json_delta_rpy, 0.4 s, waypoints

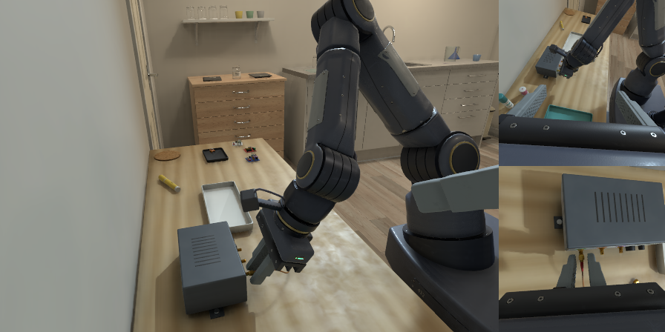R 475 -156 47, 41 -25 -88, -5 -97 25, 17. L 376 112 332, 2 -83 -56, -99 -8 8, 110. Camera 606 258 431, -27 -88 -39, -95 30 -3

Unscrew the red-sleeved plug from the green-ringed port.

{"right": {"position": {"x": -1.0, "y": -1.6, "z": -0.5}, "rotation": {"roll": 34.2, "pitch": -1.4, "yaw": -0.2}}, "left": {"position": {"x": -0.2, "y": 0.1, "z": 0.1}, "rotation": {"roll": 0.1, "pitch": -0.1, "yaw": 0.0}}}
